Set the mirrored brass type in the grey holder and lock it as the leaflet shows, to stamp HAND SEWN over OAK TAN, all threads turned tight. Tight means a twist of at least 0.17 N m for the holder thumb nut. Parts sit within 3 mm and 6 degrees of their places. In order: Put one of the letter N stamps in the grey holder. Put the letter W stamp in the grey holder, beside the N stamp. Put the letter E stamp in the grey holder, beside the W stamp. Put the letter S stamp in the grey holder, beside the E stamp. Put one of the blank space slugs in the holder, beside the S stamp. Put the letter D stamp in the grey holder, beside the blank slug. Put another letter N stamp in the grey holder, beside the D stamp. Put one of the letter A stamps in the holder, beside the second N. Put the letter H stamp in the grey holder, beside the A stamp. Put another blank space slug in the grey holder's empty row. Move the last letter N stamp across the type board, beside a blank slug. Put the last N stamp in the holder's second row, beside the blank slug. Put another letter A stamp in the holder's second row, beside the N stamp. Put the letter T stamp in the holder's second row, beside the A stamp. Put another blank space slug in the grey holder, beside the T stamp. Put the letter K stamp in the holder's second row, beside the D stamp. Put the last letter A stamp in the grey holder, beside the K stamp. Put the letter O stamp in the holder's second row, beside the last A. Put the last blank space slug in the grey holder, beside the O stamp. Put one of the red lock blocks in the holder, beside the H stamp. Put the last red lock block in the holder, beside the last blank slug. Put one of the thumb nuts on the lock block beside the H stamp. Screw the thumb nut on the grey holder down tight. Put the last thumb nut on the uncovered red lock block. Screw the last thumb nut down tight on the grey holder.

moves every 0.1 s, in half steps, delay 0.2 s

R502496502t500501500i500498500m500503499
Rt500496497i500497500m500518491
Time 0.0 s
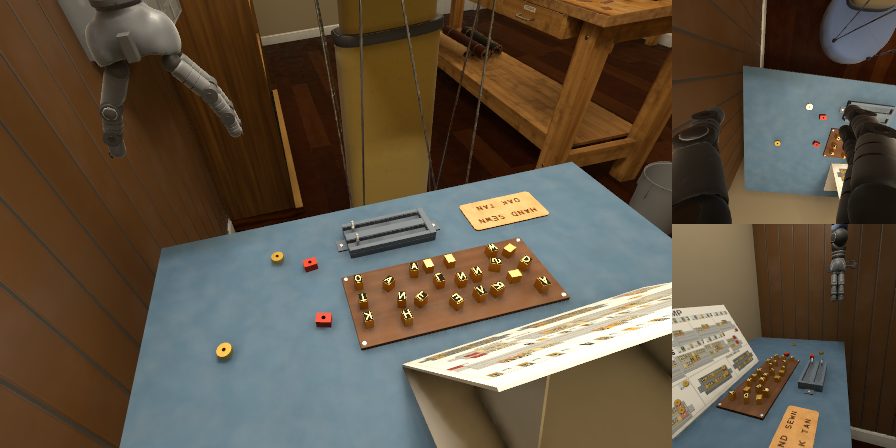C543 R430563376500600500597500526152t500408677i515590678m485590678e391381413

R502498502t500511504i500479506m500521489
Rt500529509i500477506m500521488
Ri500477505m500520486
Rt500529507i500477503m500517487
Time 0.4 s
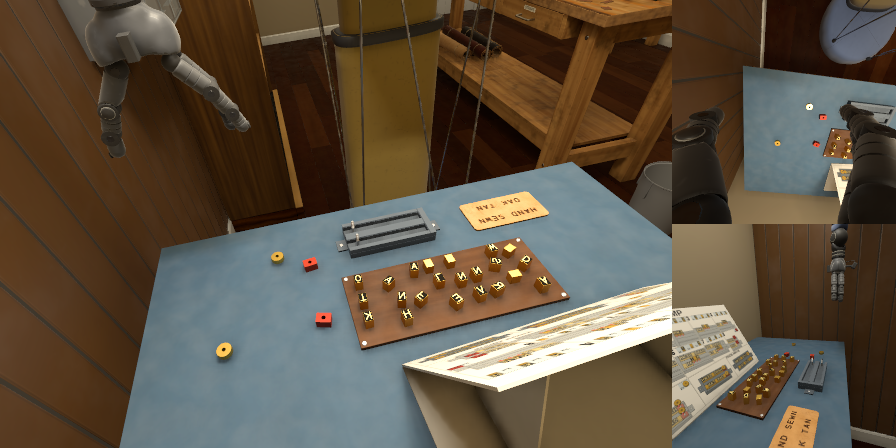C543 R430563376500600500597500526152t500412678i515580681m485607670e391381413

Rt500520503i500477502
Rt500514501i500477500
Rt500508500i500477499
Rt500506499i500482498
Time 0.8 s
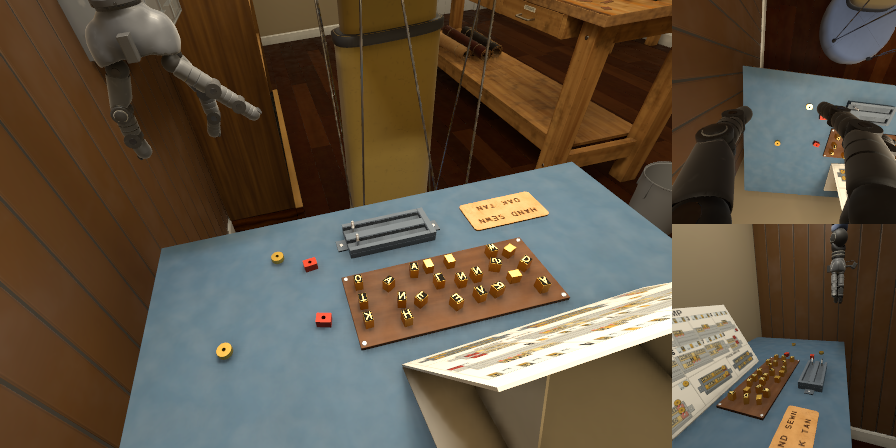C543 R430563376500600500597500526119t500446687i515551686m485625657e391381413

Rt500507499i500486497
Rt500507499i500491497
Rt500508498i500493497
Rt500507498i500493497
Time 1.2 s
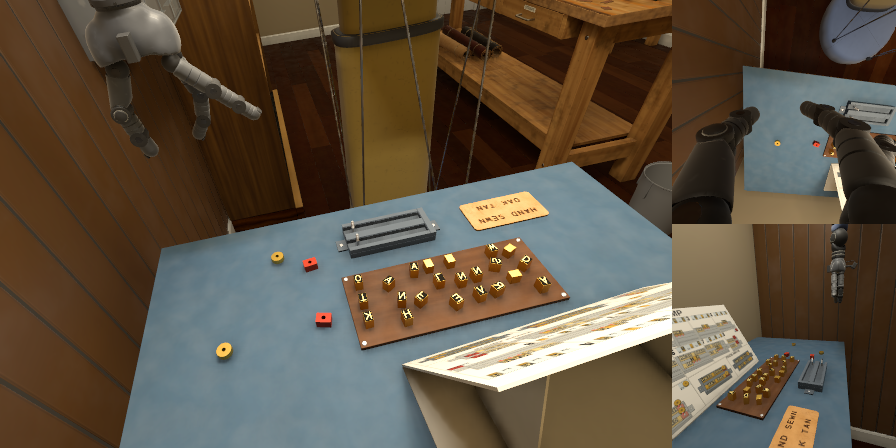C543 R430563376500600500597500526100t500455686i515529683m485625657e391381413

Rt500508497i500494496
R502496504t500509497
R503494504t500509496
R503494504t500510496
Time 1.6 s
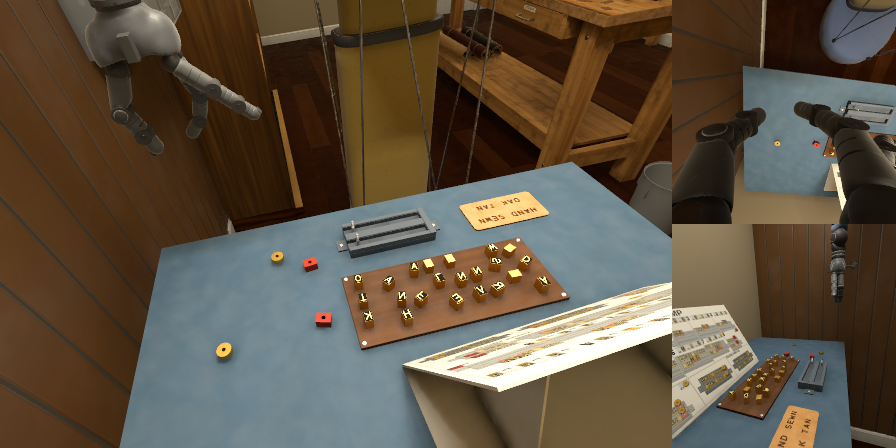C543 R430563376500600500597500526086t500465683i515521679m485625657e391381413

Rt500509495
hold
hold
hold
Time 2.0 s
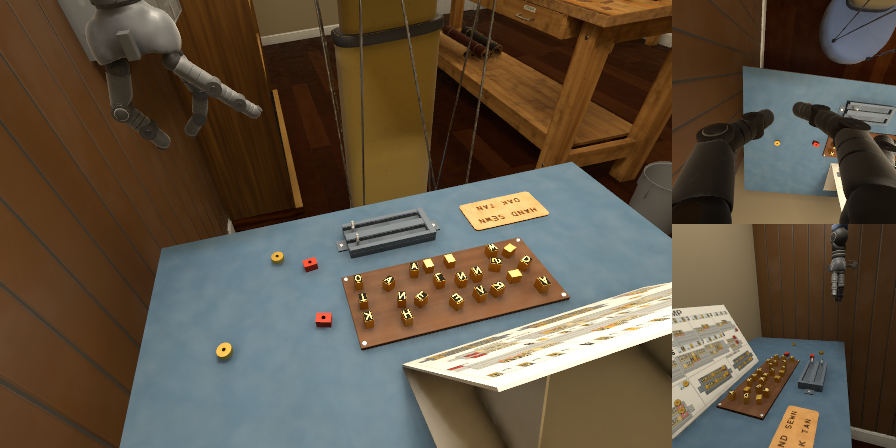C543 R430563376500600500597500526074t500476678i515520678m485625657e391381414

B498501505
B496502515
B493504525
B489506534
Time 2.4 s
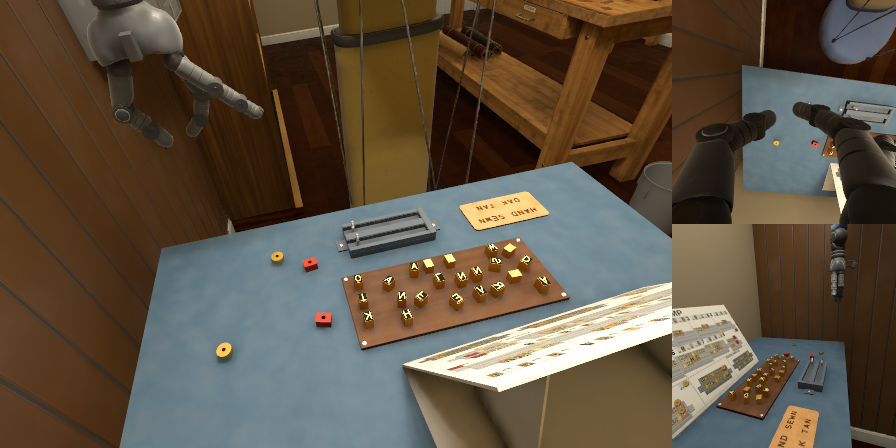C543 R431563376500600500596500527072t500478677i515520678m485625657e392381413

B486507544
B484508553
B482510560
B479511566
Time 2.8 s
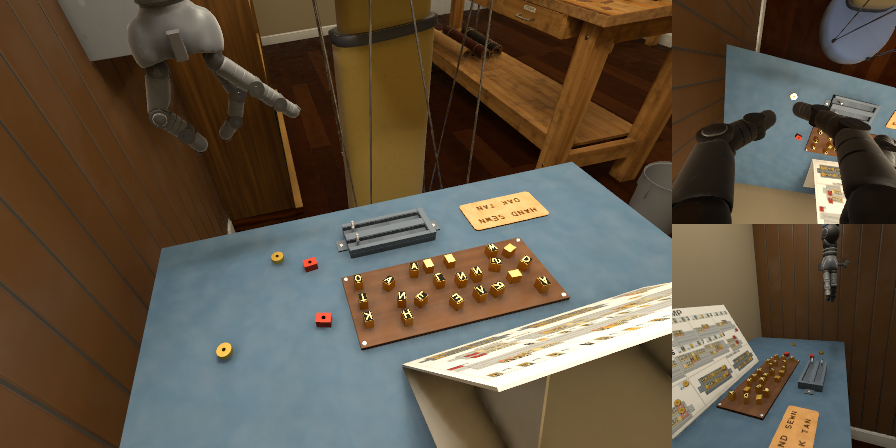C543 R449563370500600500592500538072t500478677i515520678m485625657e403381404

B477511572
B476512577
B476512579
B475512579
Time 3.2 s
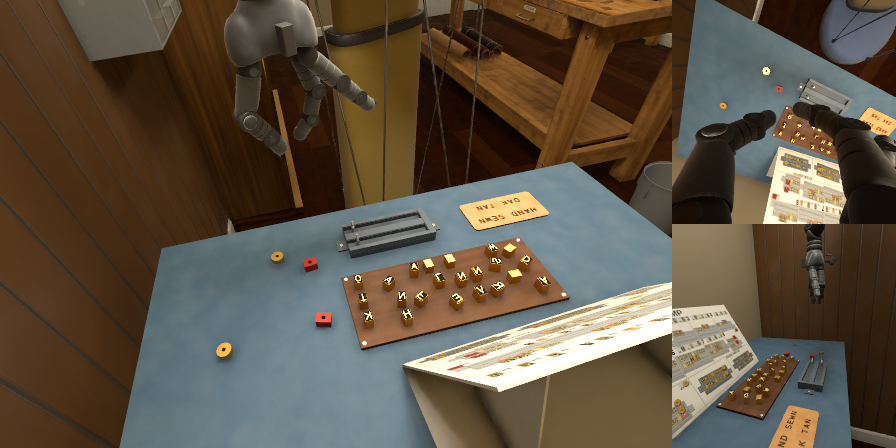C543 R482563364500600500583500556072t500478677i515520678m485625657e429381389

B475512579
B476512578
B477512575
B478511570
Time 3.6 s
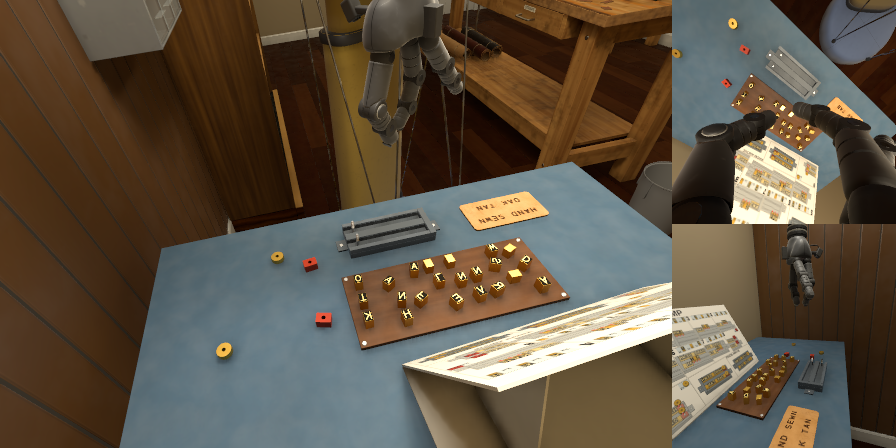C543 R520563366500600500567500575072t500478677i515520678m485625657e463381377

B480510565
B482509558
B484508550
B487507541
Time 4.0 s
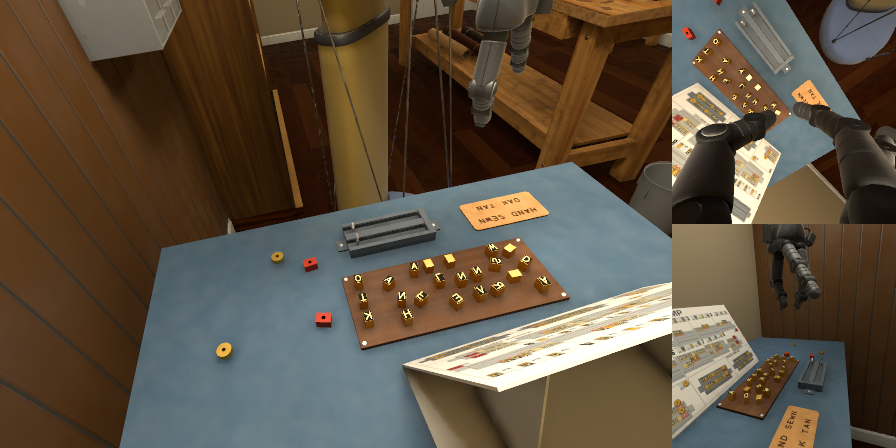C543 R552563376499600500550500587072t500478677i515520678m485625657e495381375

B491505531
B494504521
B496502512
hold
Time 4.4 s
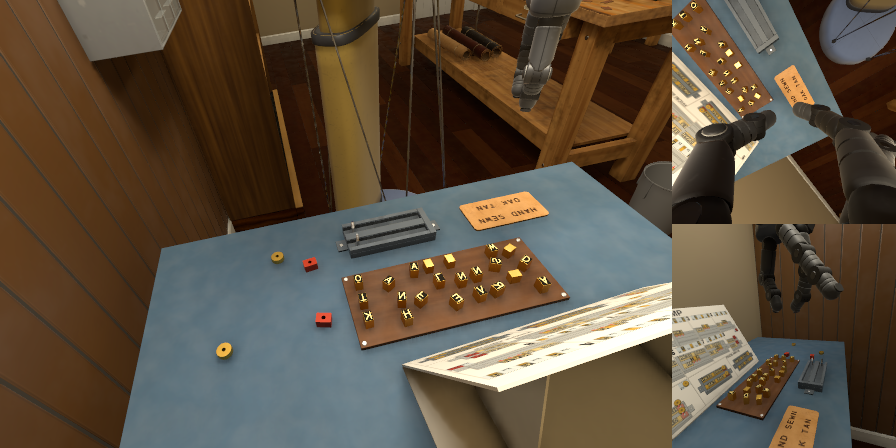C543 R569563384500600500540500592072t500478677i515520678m485625657e514381376

hold
hold
hold
R500494504
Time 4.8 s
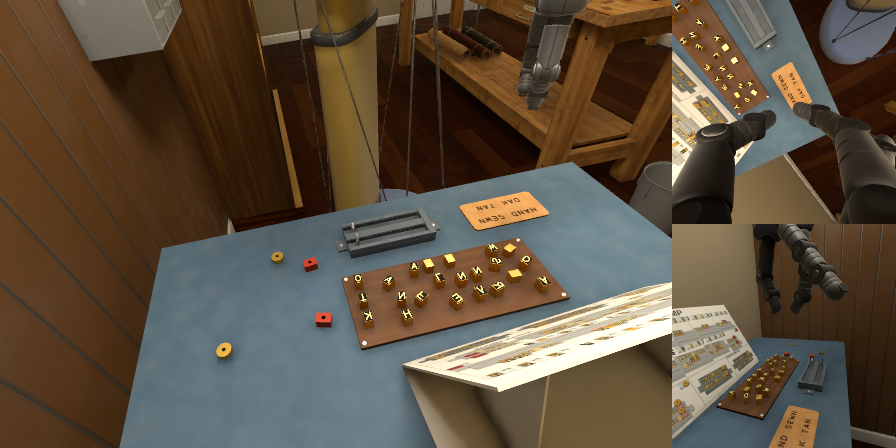C543 R570563384500600500538500592072t500478677i515520678m485625657e517381377

R500482504
R498468502
R493456495500506500500
R486448484500512500500
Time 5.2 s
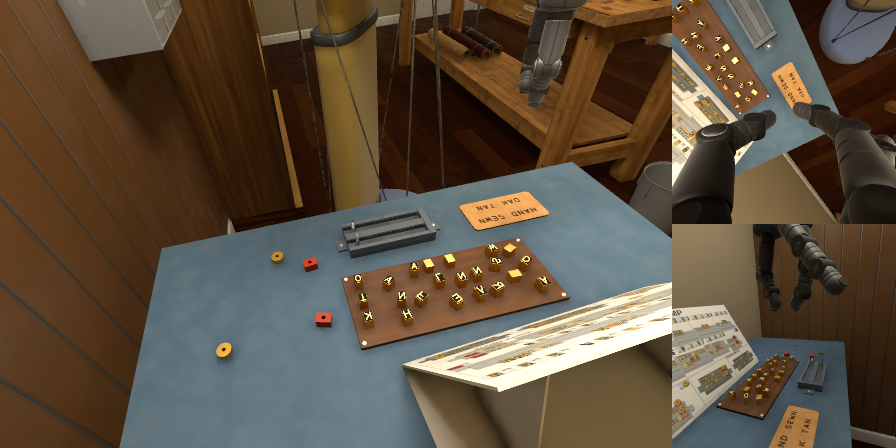C543 R570561384500600500538500592072t500478677i515520678m485625657e517380378

R472454462500524500500e462468530
R459466441500536500500e457480523
R451480426500544500500e452494512
R445490419500548502500e453506502
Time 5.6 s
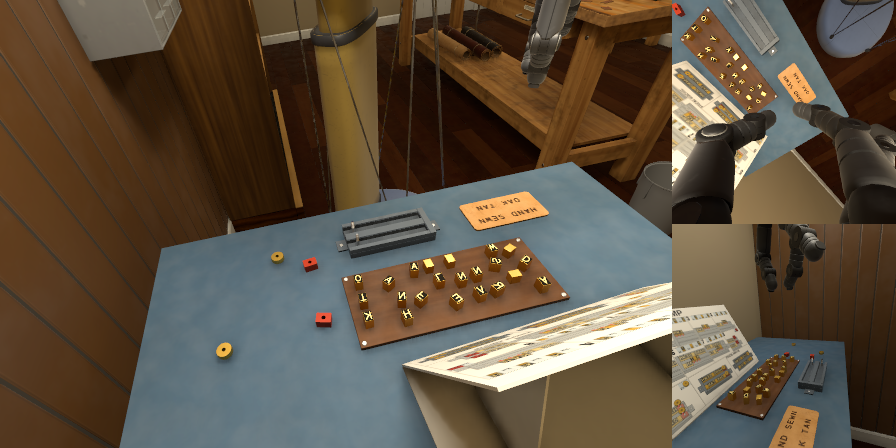C543 R566551378500600500551500586072t500478677i515520678m485625657e510372384

R442496416500550502500e460512499
R442496416500550502500e464514498
R444496417498550502500e466516494
R445496419498550500500e467520492
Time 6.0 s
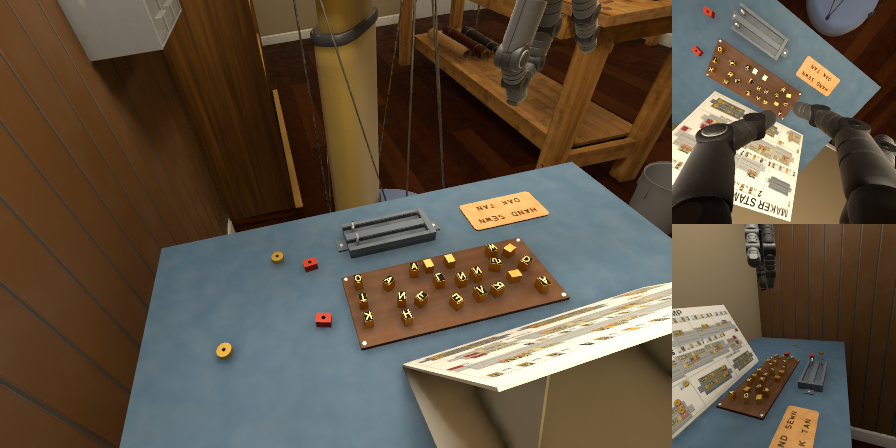C543 R554550360500600501578499562072t500478677i515520678m485625657e499371387

R448500427498546500500
R452502434498540502500
R460504445498532502500
R471508460500526502500
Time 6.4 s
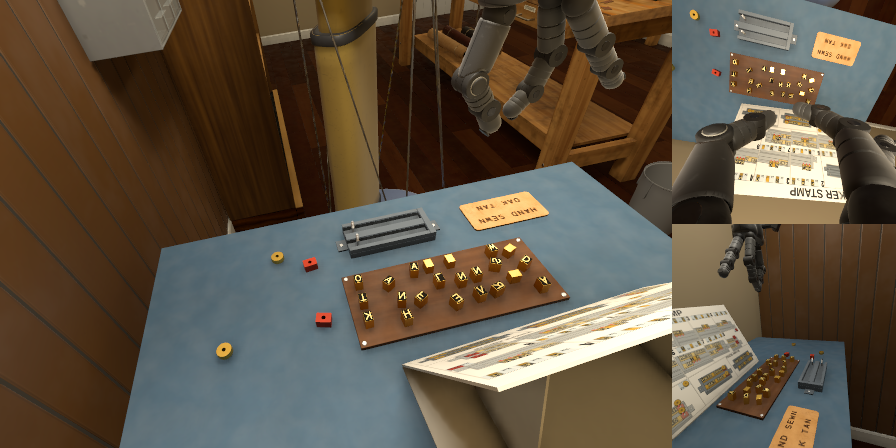C543 R542550343501600501595499530072t500478677i515520678m485625657e491374387

R484510480498514500500
R495510493498506500500
hold
R500500504
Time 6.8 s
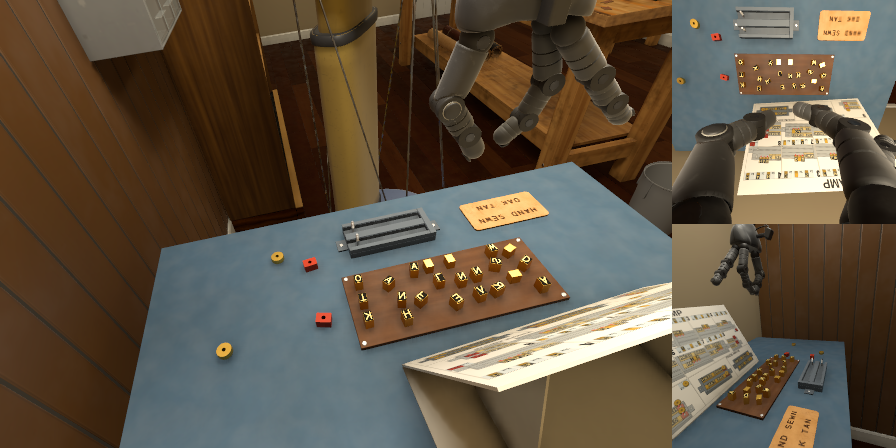C543 R536552334500600500599500515072t500478677i515520678m485625657e488378385

hold
hold
hold
hold
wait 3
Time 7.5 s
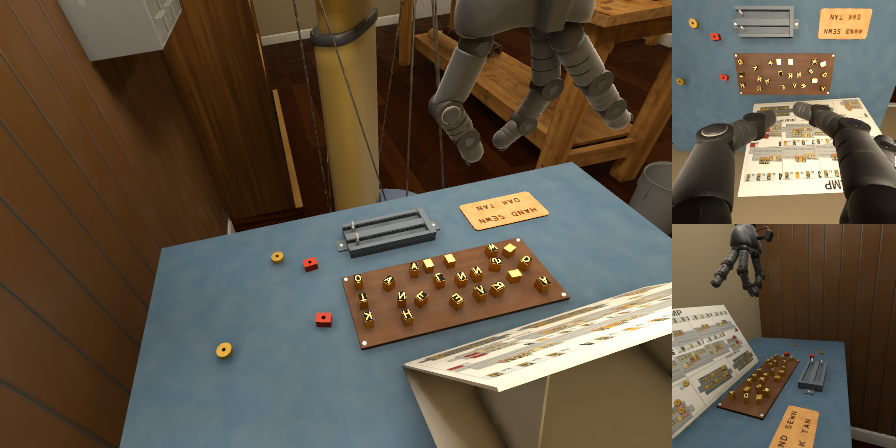C543 R537553334500600500599500514072t500478677i515520678m485625657e488379384

R503492508500488500500e515500496
R505488511500474500500
R506488515500458500500
R508492519498446500500
R509496523498432500500e534490498
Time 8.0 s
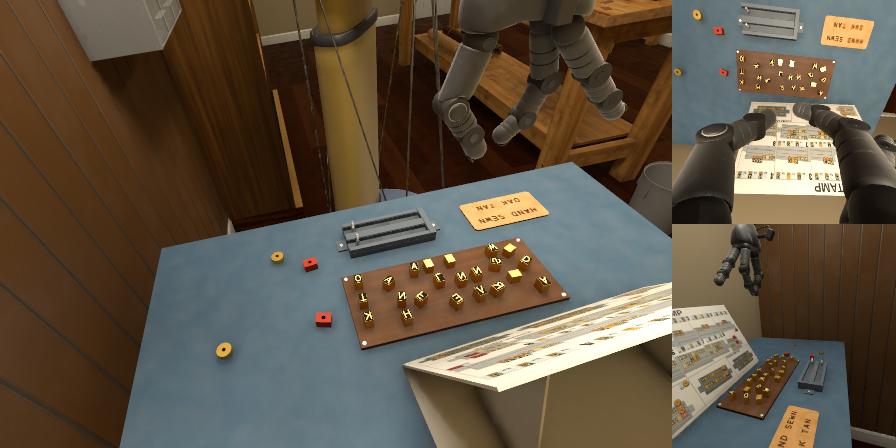C543 R537552336500600500596500527072t500478677i515520678m485625657e490377385

R511500525500422500500e543490497
R513514528500414500500e544500489
R513536528500414498500e541518475
R508566521500434498500e533548458
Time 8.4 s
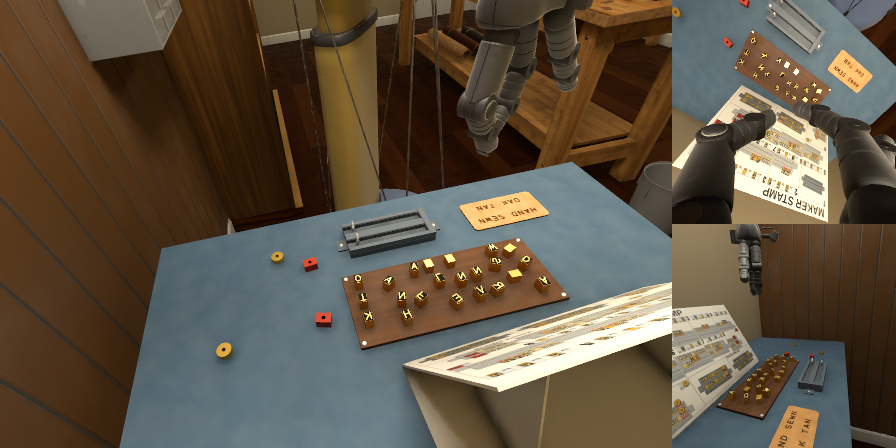C543 R540552340500600500568501573072t500478677i515520678m485625657e497373386

R504586515500460500500
R501596510500478500500
R499594506500488500500
R499594506498494498500e498592447
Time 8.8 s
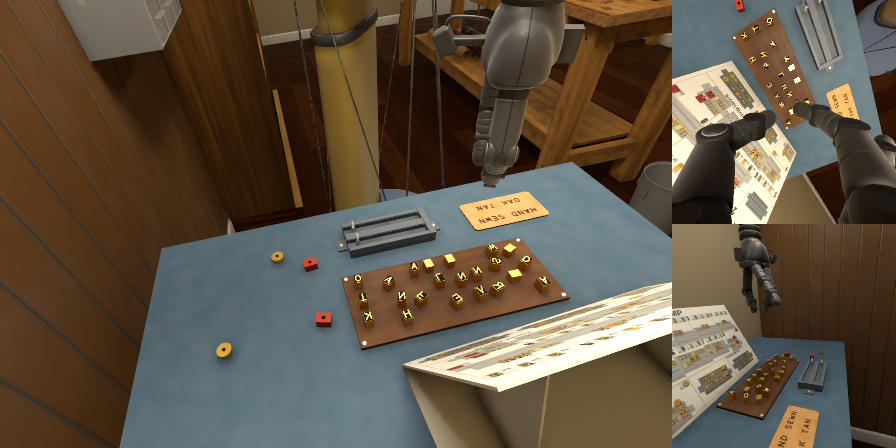C543 R542569344499600500531500595072t500478677i515520678m485625657e505381379

R499594508498496498500e500600450
R499594506
R500594504498498500500
R500588502
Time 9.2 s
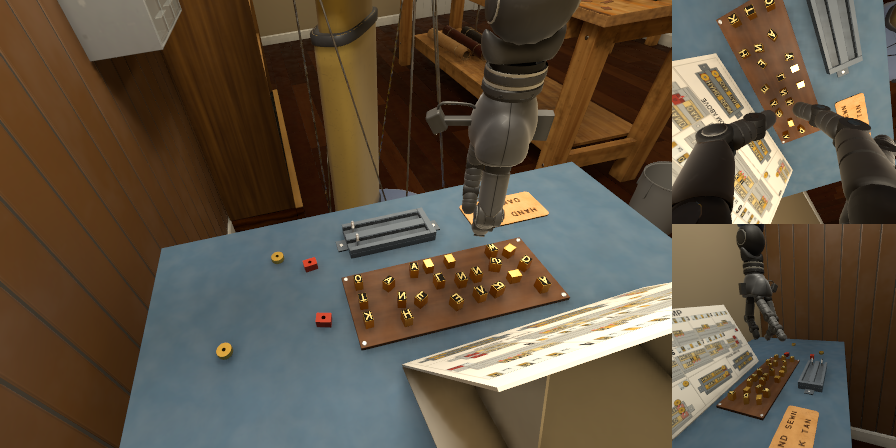C543 R542590344500600501526499597072t500478677i515520678m485625657e505399368

R498578502e481594474
R498564504
R500548504
R500528502
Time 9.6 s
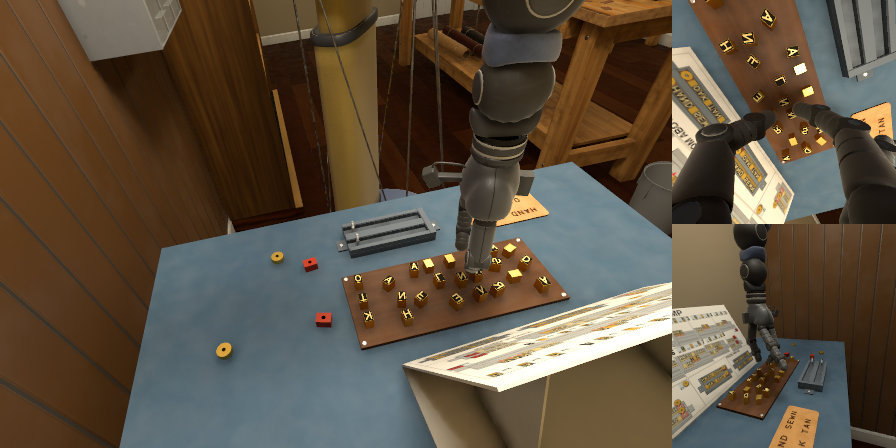C543 R542610344500600501526500597072t500478677i515520678m485625657e501420361

R500516502
R500506504
hold
hold
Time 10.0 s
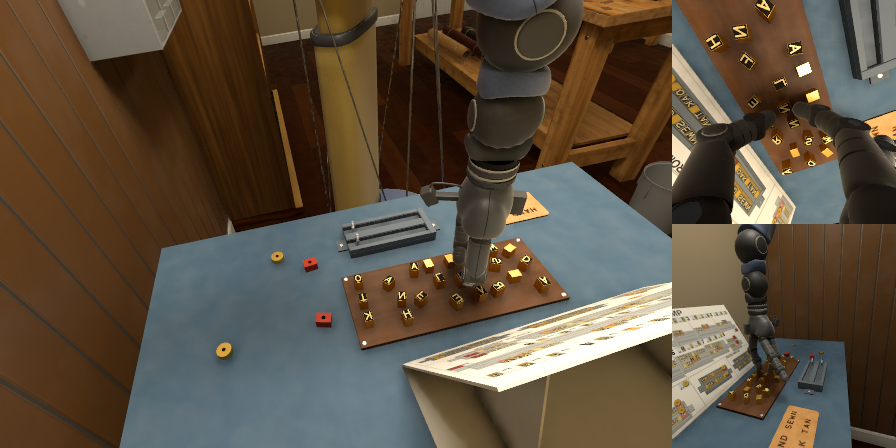C543 R542616344500600500526500597072t500478677i515520678m485625657e498430359

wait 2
R500504502
R498510502500502500500
R498514502
R498512500
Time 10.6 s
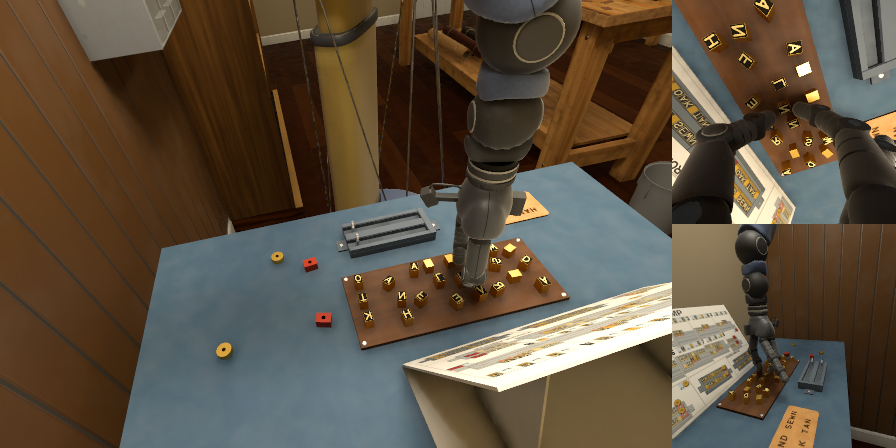C543 R542617344500600500526500597072t500478677i515520678m485625657e497431359

R500510502
R500508504
R500504504
R500500502
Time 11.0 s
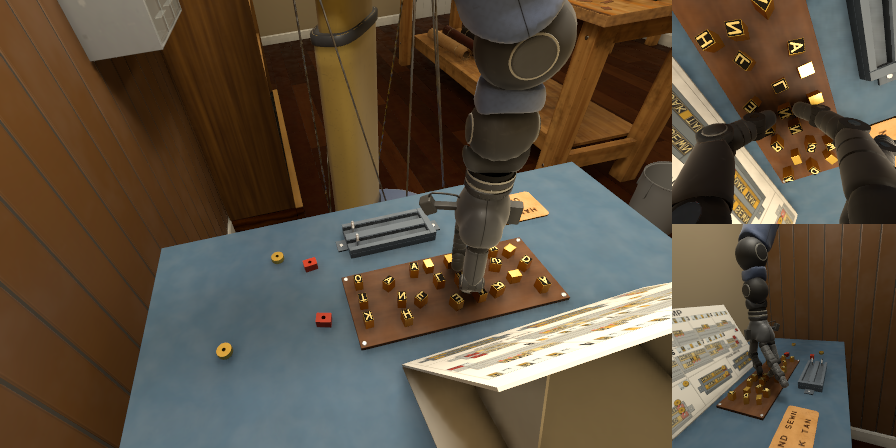C543 R542621344500600500526500596072t500478677i515520678m485625657e495435358

hold
hold
Rt500506500i500494500
hold
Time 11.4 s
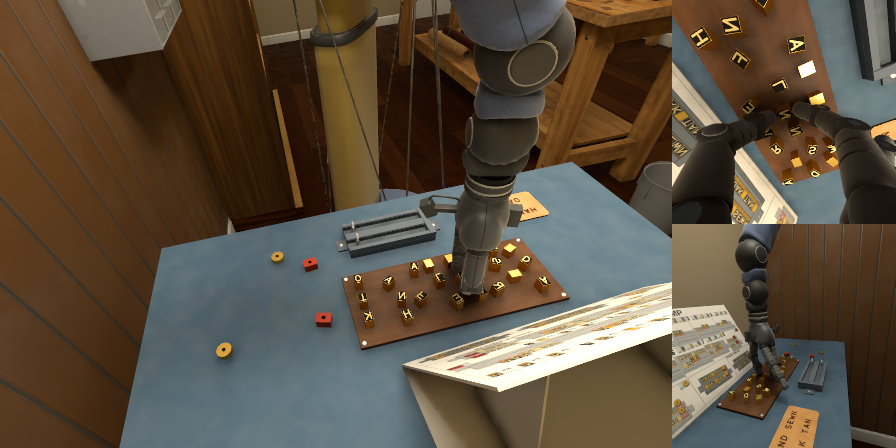C543 R542622344500600500526500596072t500478677i515520678m485625657e495437358

hold
Rt500503500i500496500
Rt500504500i500494500
Rt500506499i500492500
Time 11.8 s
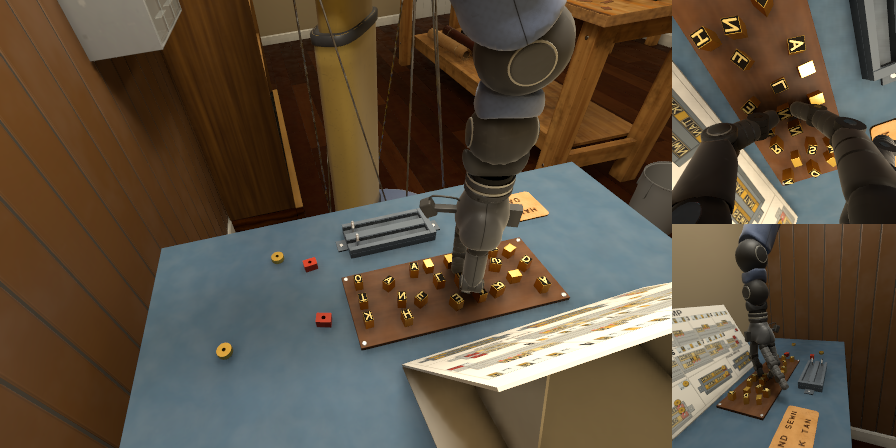C543 R542622344500600500526500596066t500482677i515517678m485625657e495437358

Rt500507498i500490499
Rt500508497i500489497
Rt500508496i500488494
hold
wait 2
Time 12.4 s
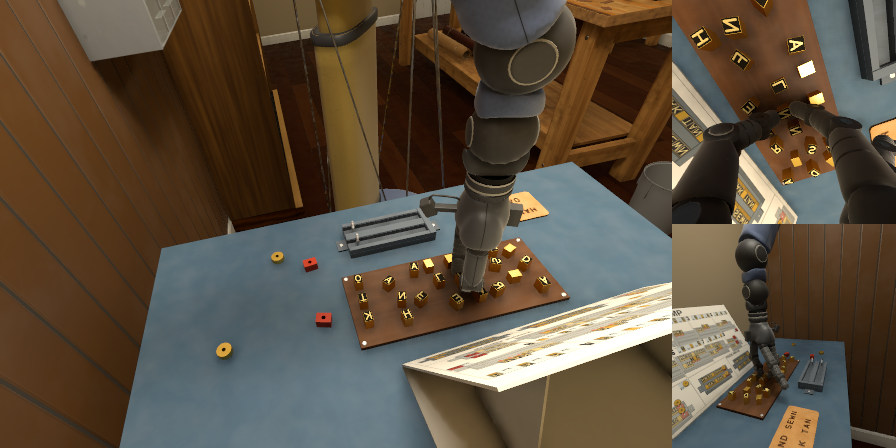C543 R542622344500600500526500596064t500484677i515516680m485625657e495437358

R498482504
R498466504
R500448504e524450505
R497438512e525438509
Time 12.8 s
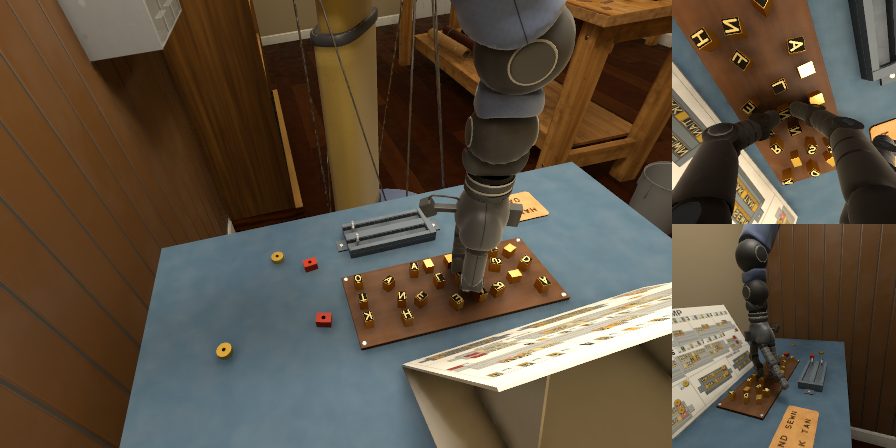C543 R542621344500600500527500596064t500484677i515516679m485625657e495435358

R483446538500502500500e513442512
R468464565500504500500e505458511
R458480584500506500500e499474508
R455492593500506500500e493488505
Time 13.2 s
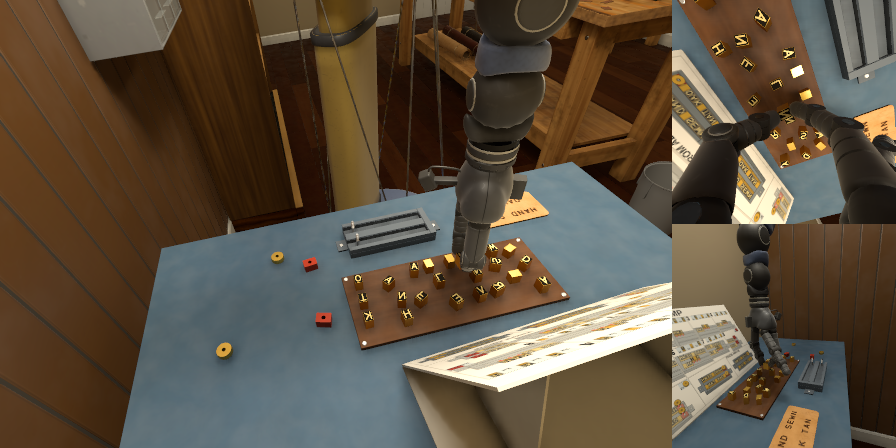C543 R541610347500600500527500596064t500484676i515516679m485625657e500421360

R459500592502506500500e492500501
R462504582502506500500
R471512561
R479522542500502500500
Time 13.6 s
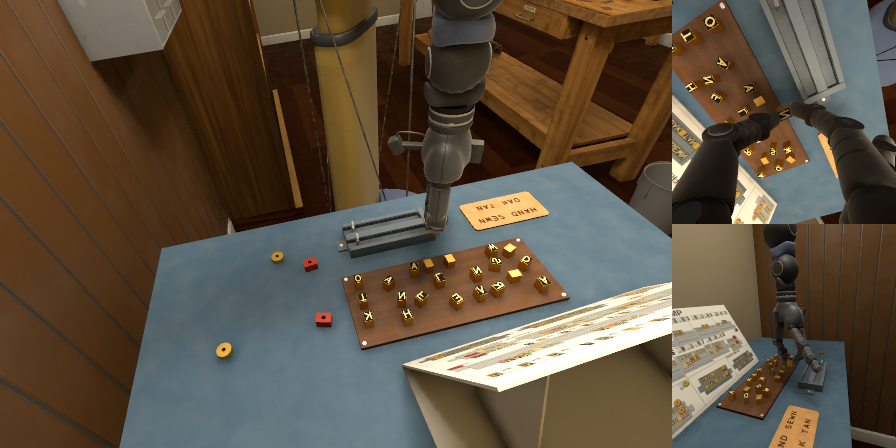C543 R532608366500600500531500595064t500484676i515516679m485625657e500416362

R489522523
R497516508
R500508502
hold
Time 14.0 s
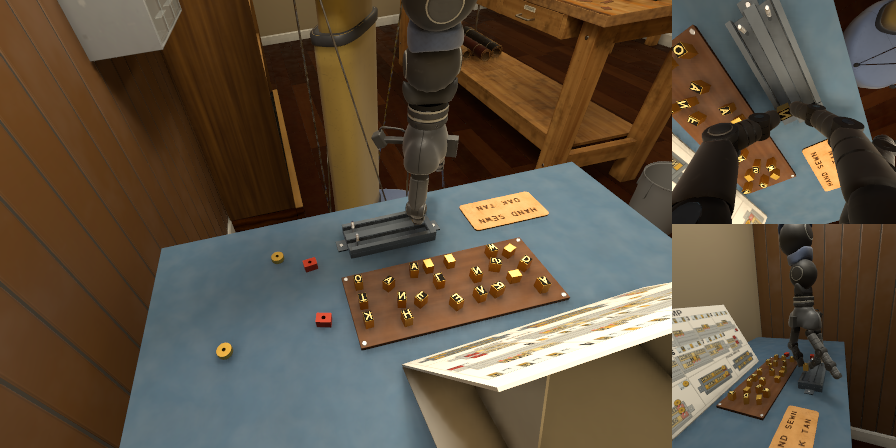C543 R527612376500600500533500594064t500484676i515516679m485625657e497421361

hold
hold
hold
R511506505500494500500
R523514507500490500500
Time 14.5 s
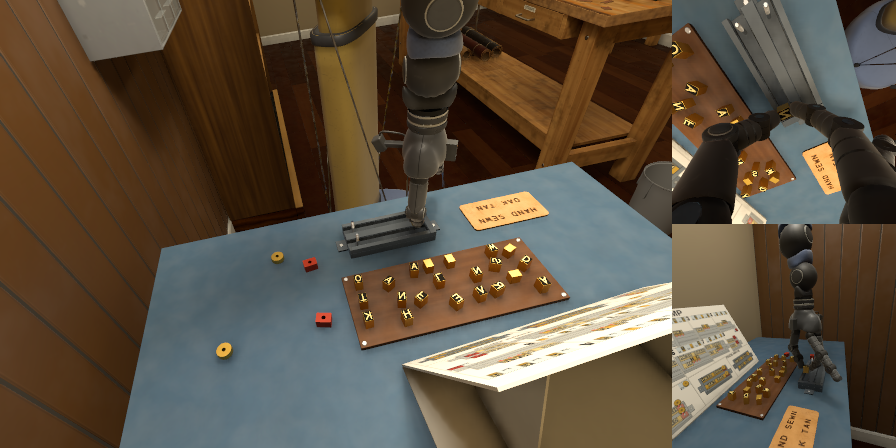C543 R527614376500600500533500594064t500484676i515516679m485625657e497423361

R519516506
R509514505500498500500
R503508504
R502504504
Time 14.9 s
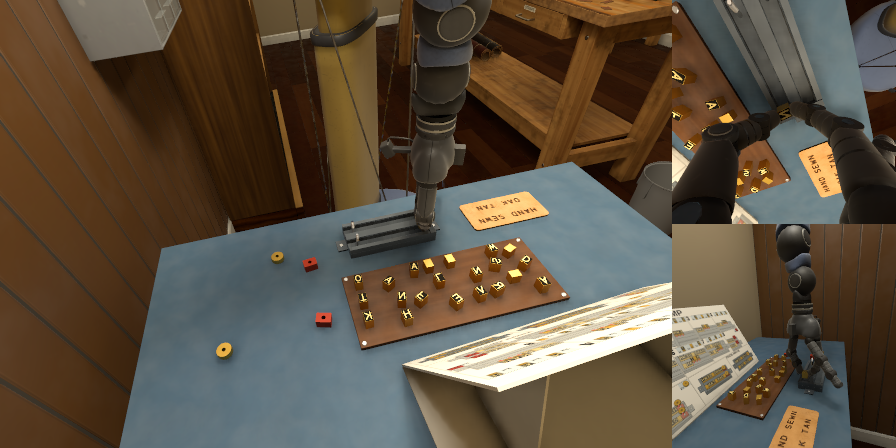C543 R531617376500600500529500596064t500484676i515516679m485625657e495427360

R502502504
R502502502
R502502502
hold
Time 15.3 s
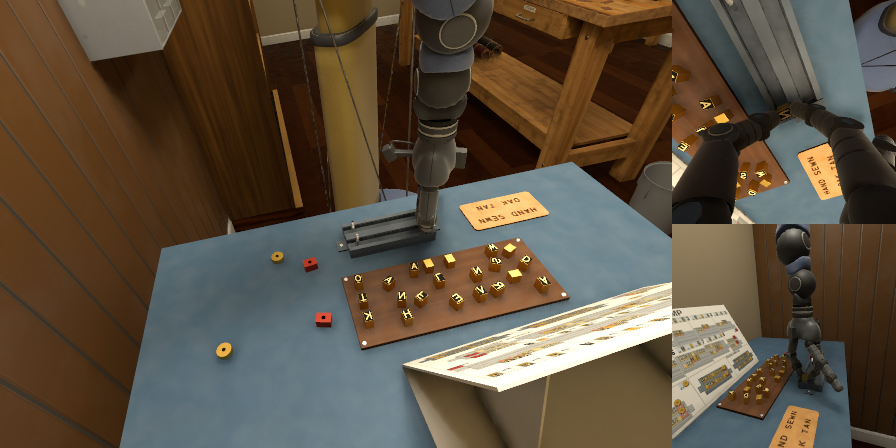C543 R532619377500600500529500596064t500484676i515516679m485625657e494430360

R500500502
hold
hold
hold
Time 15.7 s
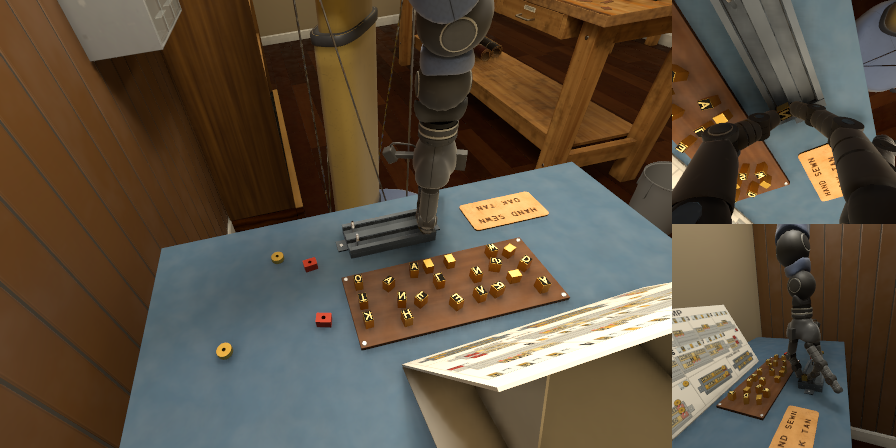C543 R532619377500600500529500596064t500484676i515516679m485625657e493432359

Rt500489500i500507500
Rt500485499i500511500
Ri500512500
Rt500495500i500506500
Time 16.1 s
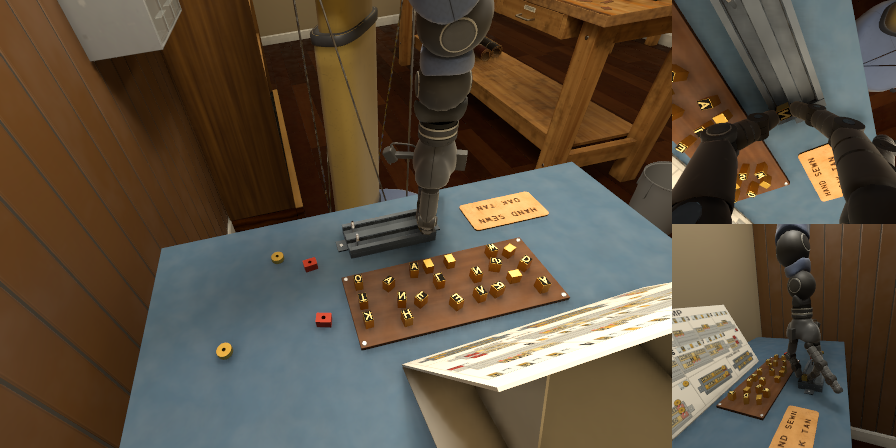C543 R532619377500600500529500596069t500480676i515517678m485625657e493432359

Rt500504501i500498500
Rt500507501i500495500
Ri500495500
Rt500504500i500497499
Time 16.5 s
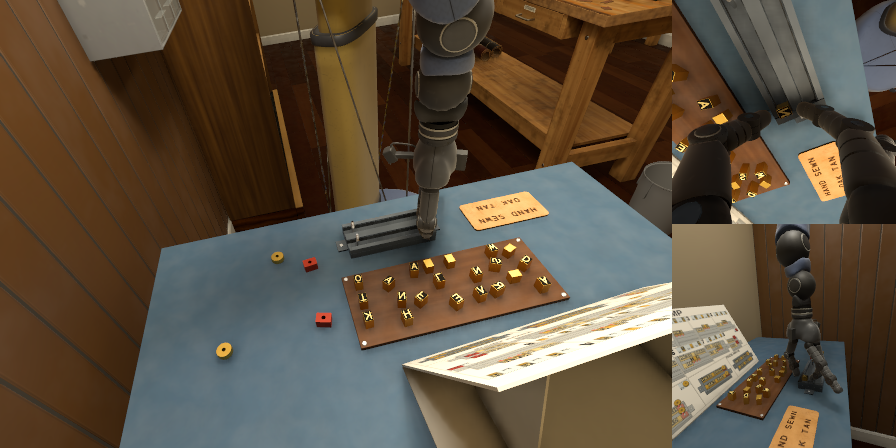C543 R532619377500600500529500596080t500473676i515525679m485625657e493432359

hold
hold
R500484504
R502468502500498500500
R509458493500488500500e524460505
